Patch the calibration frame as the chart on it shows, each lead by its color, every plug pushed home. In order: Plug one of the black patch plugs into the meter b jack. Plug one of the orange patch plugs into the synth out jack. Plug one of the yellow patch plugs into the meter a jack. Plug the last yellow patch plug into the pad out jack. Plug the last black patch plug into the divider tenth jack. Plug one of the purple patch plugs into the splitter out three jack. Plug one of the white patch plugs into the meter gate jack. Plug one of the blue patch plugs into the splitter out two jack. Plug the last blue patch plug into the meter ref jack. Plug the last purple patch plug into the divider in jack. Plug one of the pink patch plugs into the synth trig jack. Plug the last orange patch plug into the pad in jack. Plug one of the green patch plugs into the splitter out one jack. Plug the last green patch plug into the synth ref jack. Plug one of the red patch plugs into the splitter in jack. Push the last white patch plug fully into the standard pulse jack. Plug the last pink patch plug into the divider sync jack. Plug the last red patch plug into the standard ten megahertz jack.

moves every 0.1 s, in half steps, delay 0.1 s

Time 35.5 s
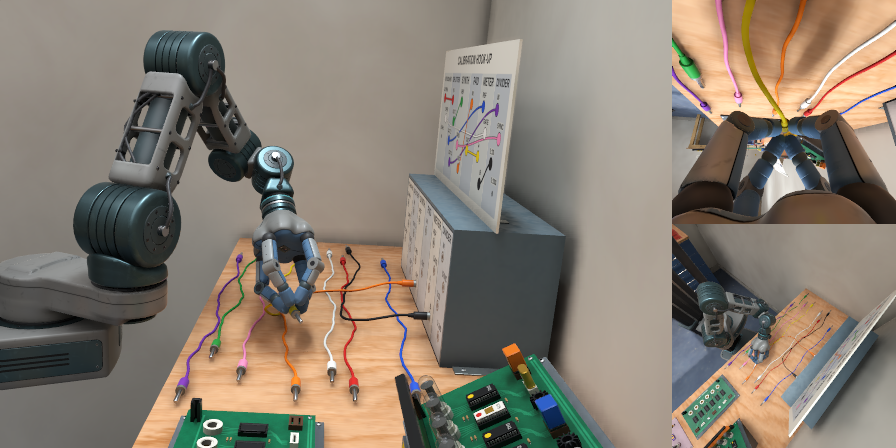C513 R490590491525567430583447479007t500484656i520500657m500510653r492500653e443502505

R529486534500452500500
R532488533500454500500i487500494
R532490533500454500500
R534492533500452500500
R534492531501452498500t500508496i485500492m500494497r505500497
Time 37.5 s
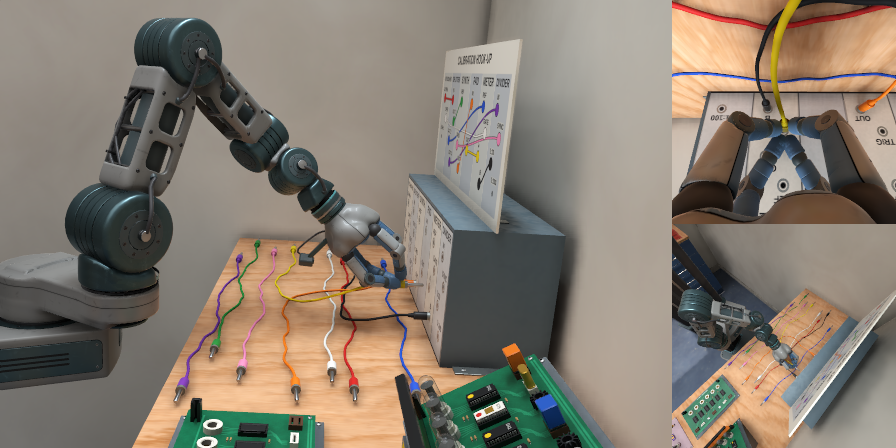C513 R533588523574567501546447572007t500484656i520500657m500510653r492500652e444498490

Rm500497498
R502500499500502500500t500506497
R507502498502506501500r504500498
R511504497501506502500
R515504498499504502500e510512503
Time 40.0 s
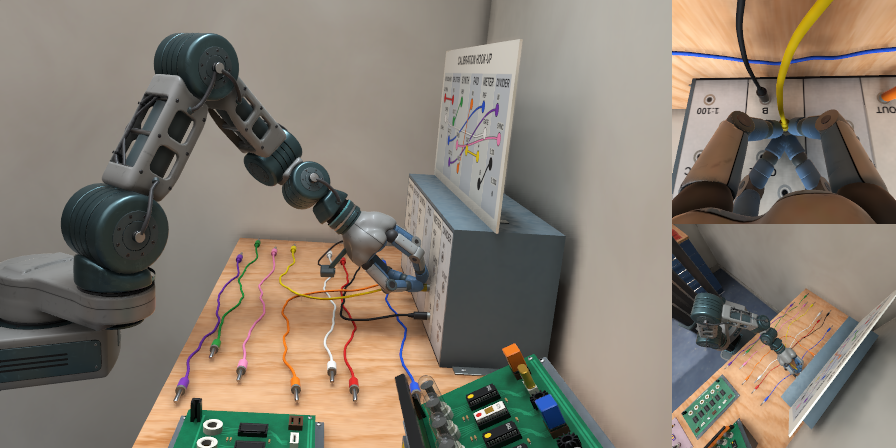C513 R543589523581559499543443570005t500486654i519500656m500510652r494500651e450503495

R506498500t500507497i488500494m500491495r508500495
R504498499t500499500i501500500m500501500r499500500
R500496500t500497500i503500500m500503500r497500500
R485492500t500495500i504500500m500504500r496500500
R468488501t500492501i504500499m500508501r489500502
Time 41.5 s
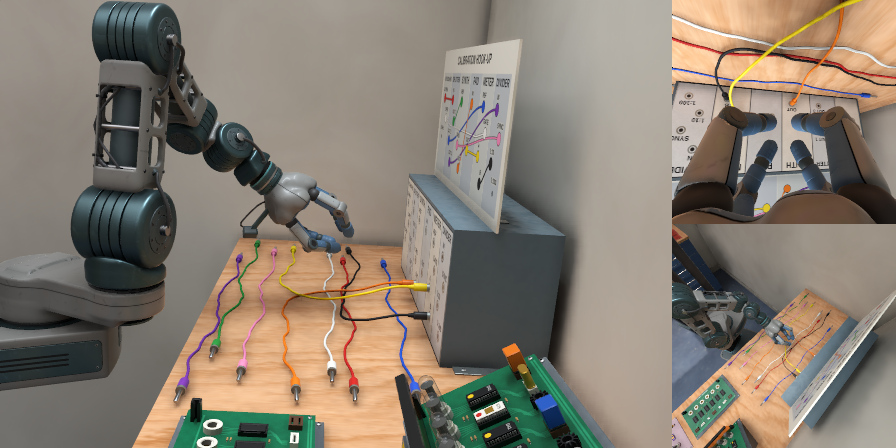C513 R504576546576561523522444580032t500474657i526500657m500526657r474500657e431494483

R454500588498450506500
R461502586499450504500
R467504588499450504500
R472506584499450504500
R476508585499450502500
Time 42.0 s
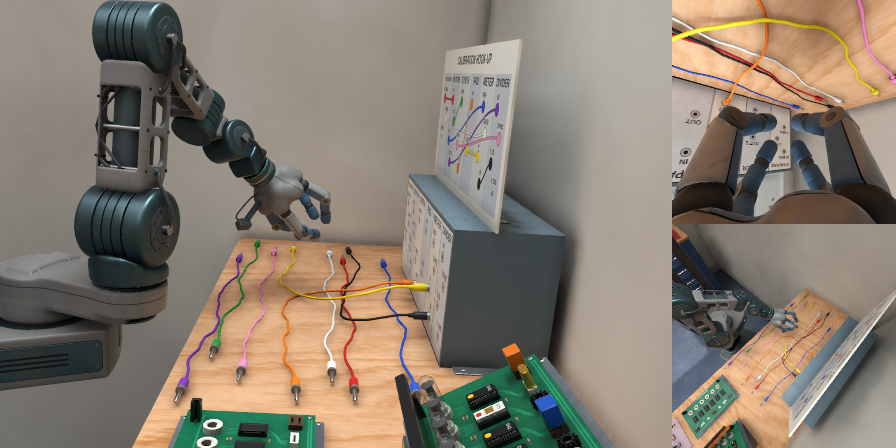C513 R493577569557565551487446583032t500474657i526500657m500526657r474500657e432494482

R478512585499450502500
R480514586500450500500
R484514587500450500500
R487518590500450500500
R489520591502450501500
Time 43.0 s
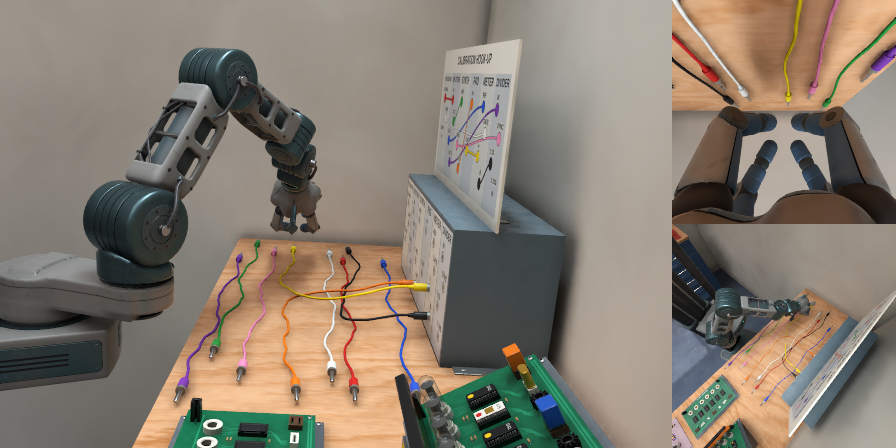C513 R483588618497566575427447544032t500474657i526500657m500526657r474500657e454507512

R498548575502482501500
R497546549502492501500
R499540529
R500524513500500500500
hold
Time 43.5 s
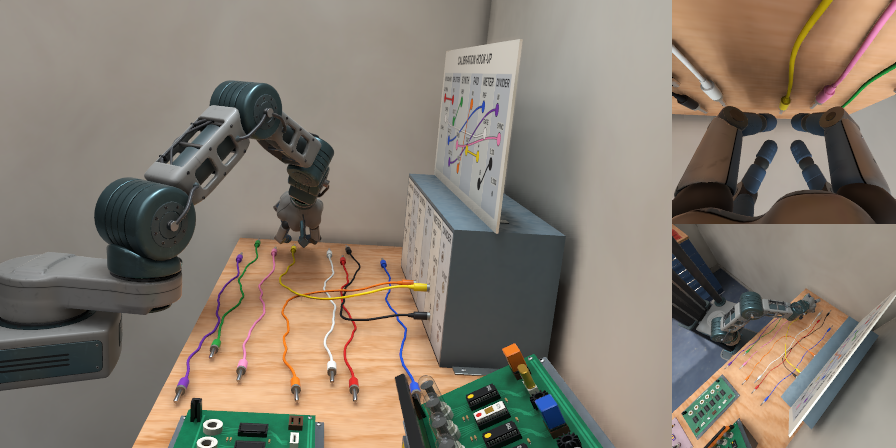C513 R481599633487565575422446534032t500474657i526500657m500526657r474500657e463520529

hold
hold
hold
R498520508
R494538513500498500500
R495540515
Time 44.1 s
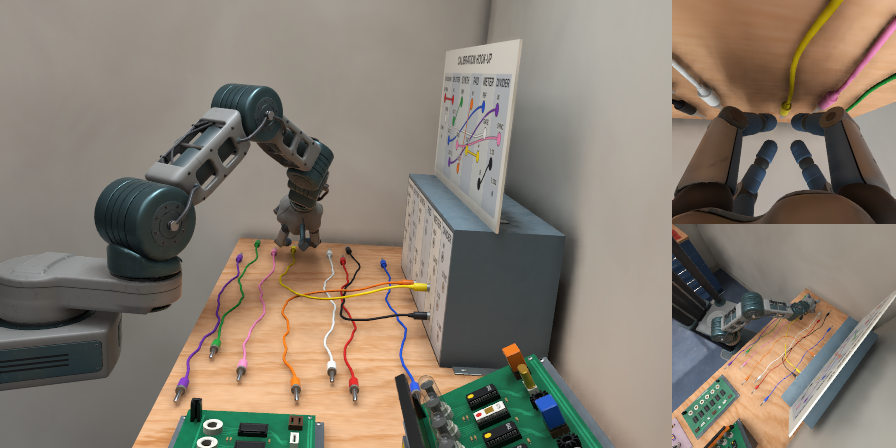C513 R481602633487566574422447534032t500474657i526500657m500526657r474500657e464521531

R496528511
R499514504
hold
Rt500498501i503500501
hold
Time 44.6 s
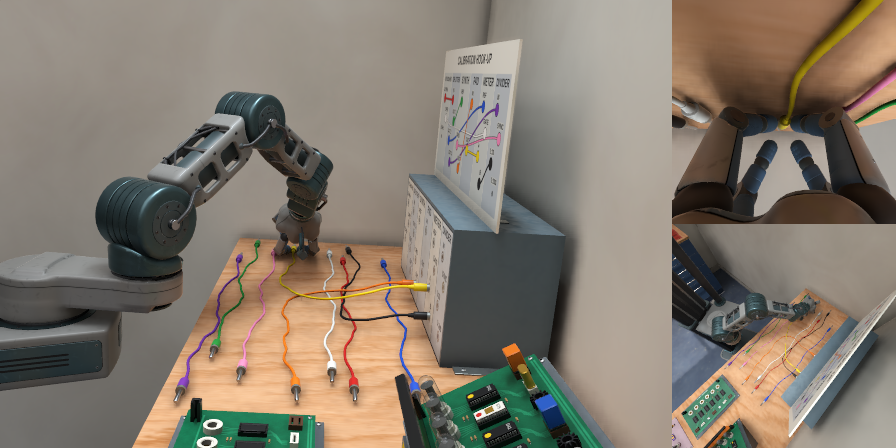C513 R481606635487565575422447533031t500476656i524500657m500526657r474500657e465525534

Rt500497501i504500501
Rt500503501i497500501m500495500r505500500
hold
Rt500503501i497500501r505500500
Rt500498500i496500500m500495500r505500500
Rt500503499i495500498m500495498r505500498
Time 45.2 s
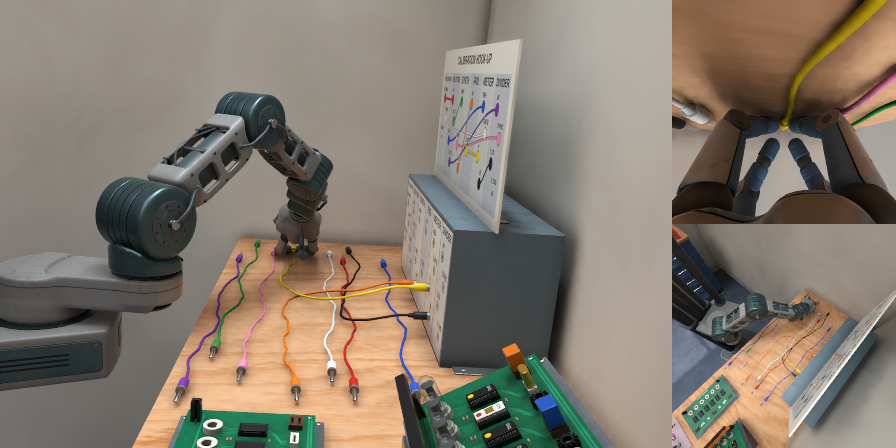C513 R481606635487565575422447533023t500479657i521500657m500521657r479500657e465525534

Rt500510495i485500492m500486492r514500492
Rt500516492i477500486m500478487r522500487
Rt500516492i476500486m500481488r519500488
Rt500510495i484500491m500494496r506500496
Rt500505498i492500496m500501501r499500501
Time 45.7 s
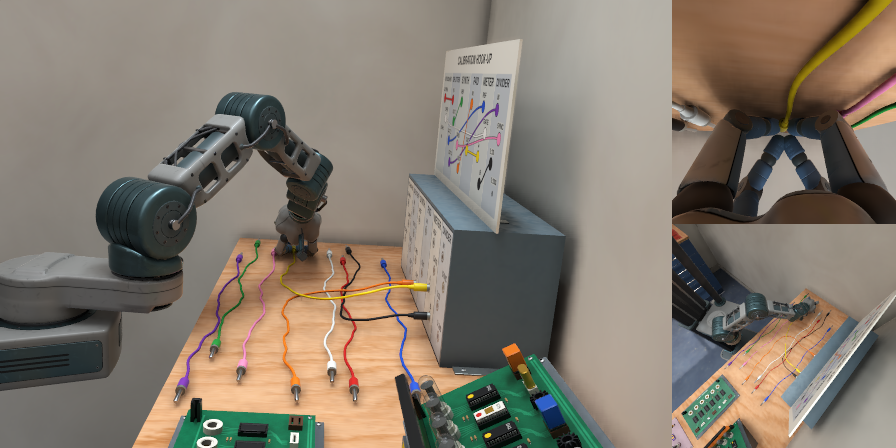C513 R481607635487565574422447533009t500481656i518500656m500510652r491500652e465525534

hold
Ri491500496
Rm500499499r501500499
hold
R499498502t500506497i489500495m500497498r503500498
R499492502
R500482500
R501472498
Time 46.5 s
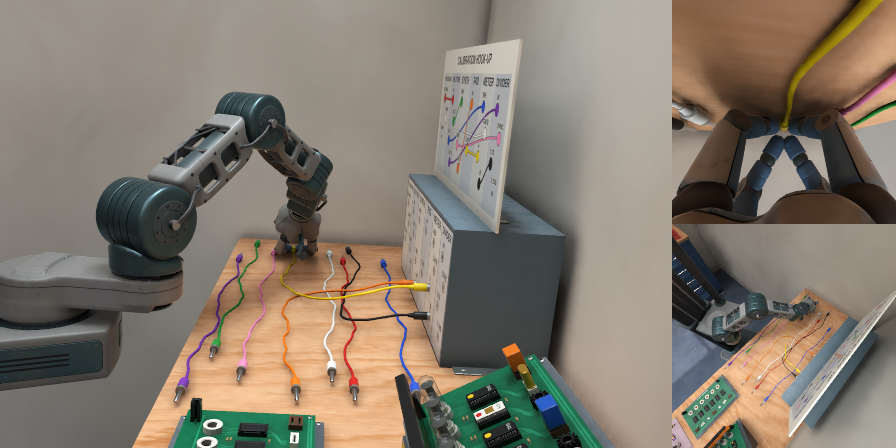C513 R481606636487566574422447533012t500480656i519500656m500511653r489500653e465525534

R500462487
R500454473500504500500
R509452450500514500500
R519458432498526499500
R524466422498536499500
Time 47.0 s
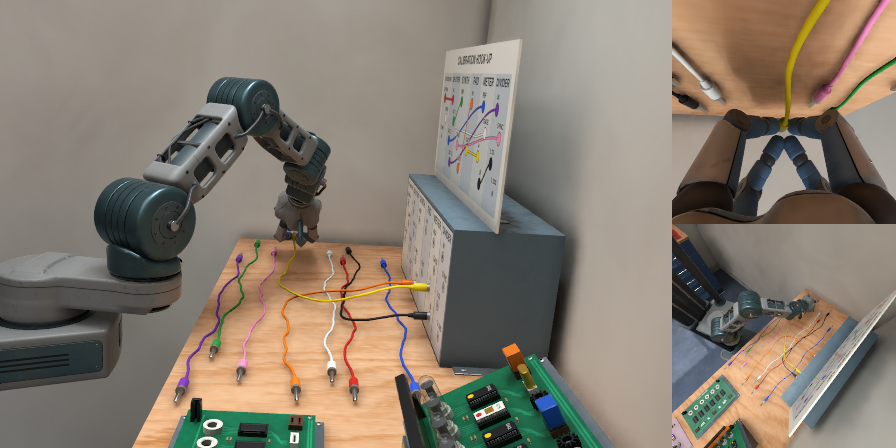C513 R481596630490565575424447537012t500480656i519500656m500511652r489500653e461517527

R527474418498542499500t500509496i486500493m500495497r505500497
R528480421498544501500t500511495i483500492m500492496r508500496
R529484425499546502500t500512494i481500489m500490494r510500494
R529486427500546500500t500514493i478500488m500488493r512500493
R531488426498546499500t500516492i476500486m500486491r514500491
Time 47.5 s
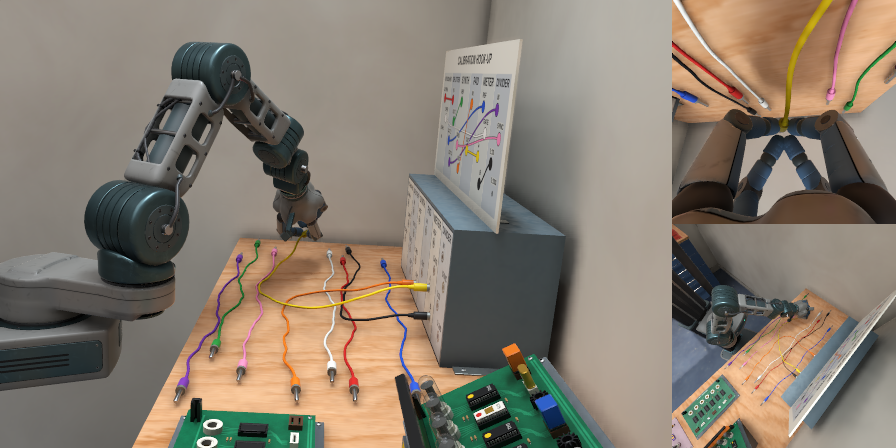C513 R489590609517566573443447562010t500481656i518500656m500510652r490500652e451504510

R532490428498546499500t500516491i475500485m500485490r515500490
R532492430498546499500
R534492431498546499500
R534494429500548500500
R536496430500548500500
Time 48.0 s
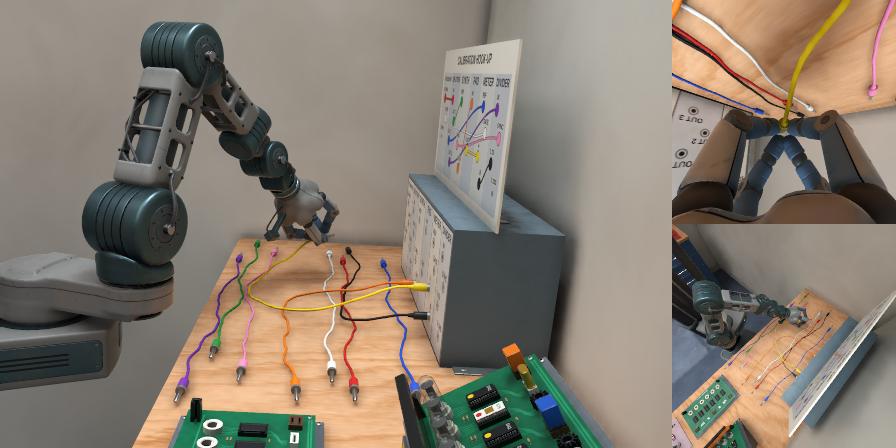C513 R498587590545566559472447580008t500482655i517500656m500509651r491500652e442499502

R538496430498546499500
R540498431498546501500
R543500427500548500500e497506503
R548500425500548500500
R551500422500546500500t500513493i478500487m500488493r512500493
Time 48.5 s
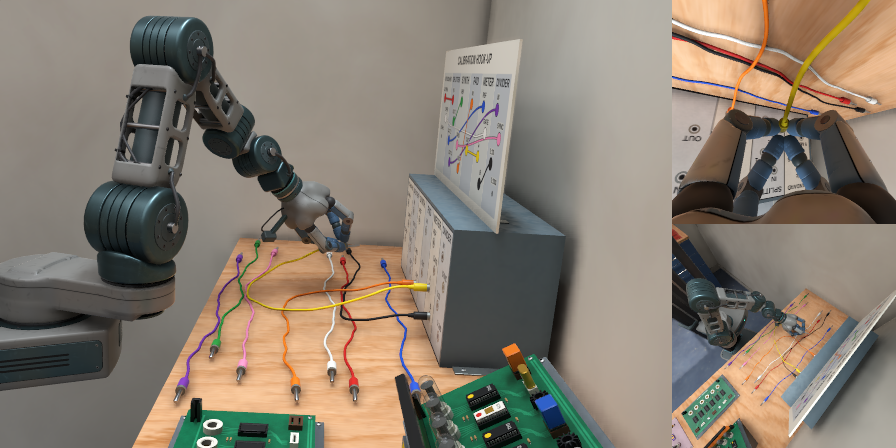C513 R509586570565567536508447584008t500482655i517500656m500509651r491500652e439498500

R558502421498542499500t500511495i482500490m500492495r508500495
R561504423498538499500t500513493i479500488m500489493r511500493
R561506431500526500500t500508496i487500493m500496498r504500498
R558508447500514500500t500506498i491500496m500499500r501500500
R550508465m500499500r501500500
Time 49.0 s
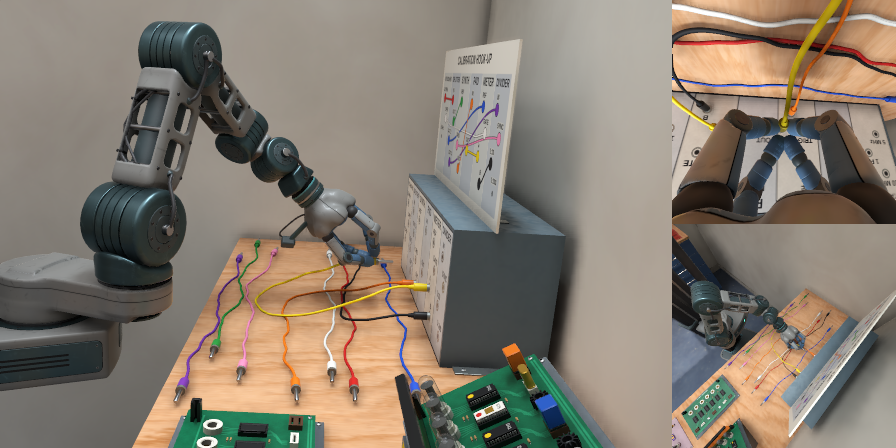C513 R525587550573567511536447577009t500481656i518500656m500510652r490500652e442499501

R539508481i490500495
R523506492
hold
R500498500
hold
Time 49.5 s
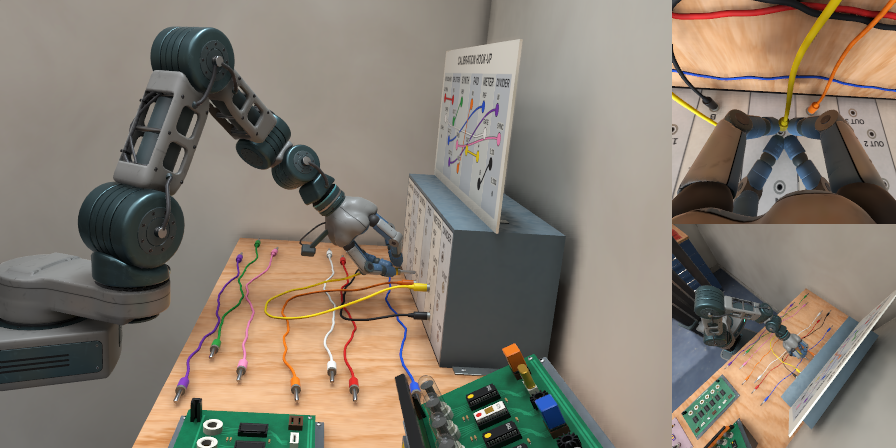C513 R533589545574567510538447576011t500481657i518500656m500511653r489500653e447500501

hold
R506500502500502500500
R514500502500504500500
R516500501
R516500501
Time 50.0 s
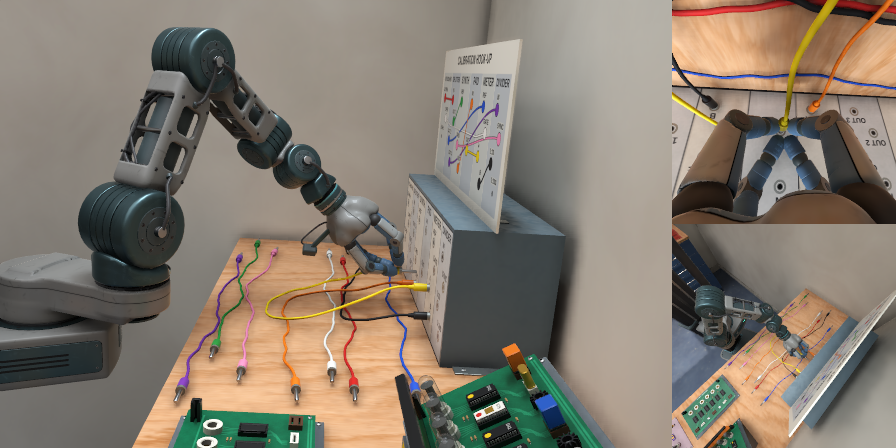C513 R534588545574567509539447576011t500481657i518500656m500511653r489500653e447501501

R517500499
R516500501
hold
hold
hold
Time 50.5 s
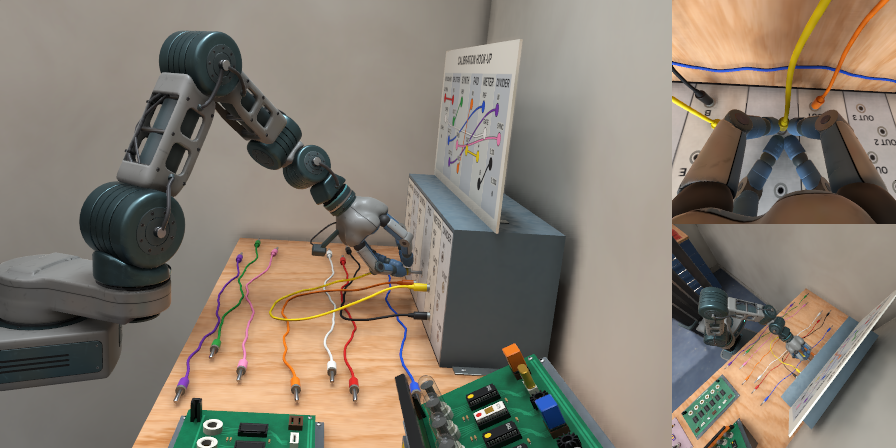C513 R538588545574567508539447575011t500481657i518500656m500511653r489500653e449502502

R502500499t500511494i484500491m500492495r508500495
R506500500t500512494i482500490m500490494r510500494
R511500499501500498500t500513494i480500490m500489494r511500494
R515500500501500496500t500513494
R519498500500500492500t500514493i478500488m500488493r512500493
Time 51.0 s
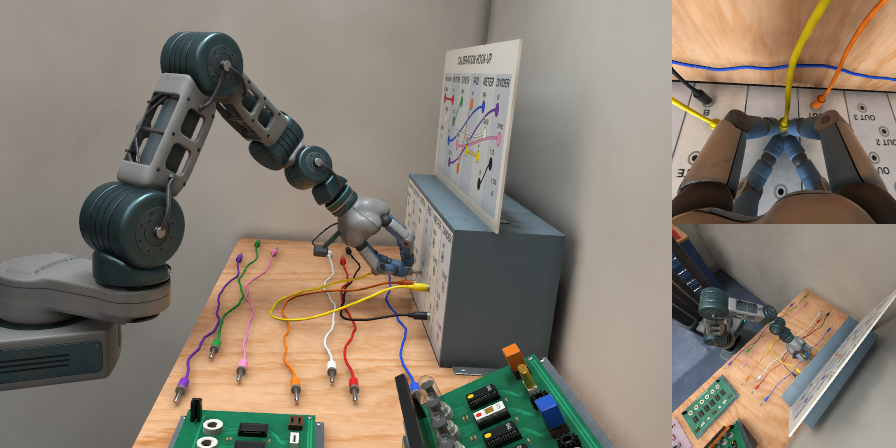C513 R539589545574566509539447575009t500481656i518500656m500510652r490500652e450502502

R523498499502500488500t500517491i474500484m500483489r516500489
R521500500502500488500t500520489i470500481m500480486r520500486
R525498499502500486500t500523486i467500476m500476482r524500482
R530498499502500488500t500525484i463500473m500473479r527500479
R530498499501502490500t500528482i460500469m500470475r530500475
